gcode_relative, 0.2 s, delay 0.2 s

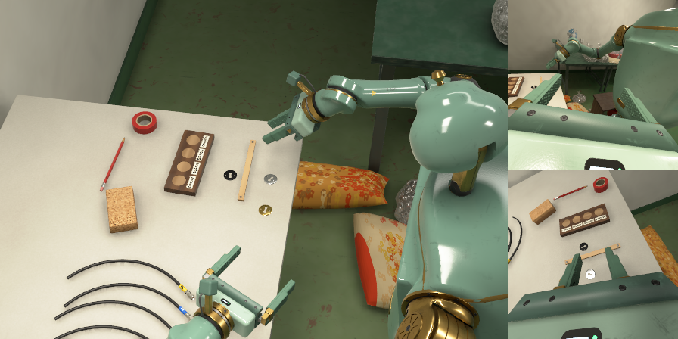R 503 -352 124, 74 8 -67, 4 -100 -8, 44. L 391 126 286, -35 -94 -7, -94 35 -4, 110. Camera 156 936 1564, 19 -62 -76, -96 -28 -1

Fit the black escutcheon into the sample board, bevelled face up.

T1 G91 G1 X24.6 Y12.6 Z-22.0 A-1.0 B4.7 C-2.7 S43.8
T2 G91 G1 X0.0 Y0.1 Z0.0
